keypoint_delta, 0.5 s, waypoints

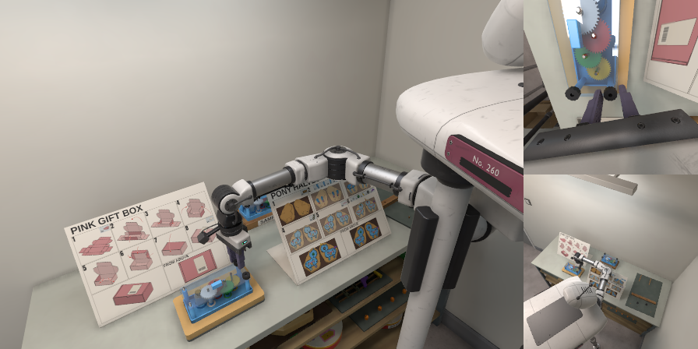R -133 635 661, 0 100 0, -68 0 74, 29. Base. Camera 730, -4 46 89, 100 9 0

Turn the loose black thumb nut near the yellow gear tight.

R500500500480500522520500479 B500500500
